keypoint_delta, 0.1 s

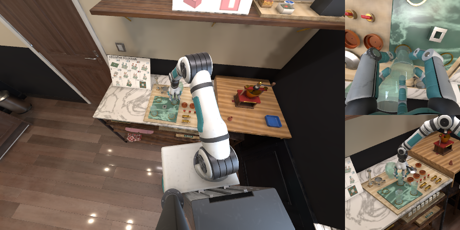R 20 824 670, 2 100 7, -60 -5 80, 58, tips 0 -37 146, 34 -11 146, 21 30 147, -22 30 147, -35 -12 146. Base. Camera 1791, 0 86 50, 100 0 0

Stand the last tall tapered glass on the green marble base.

R500500500506500492494499508t500496500i505498500m503505500r497504500l495499500 B500500500
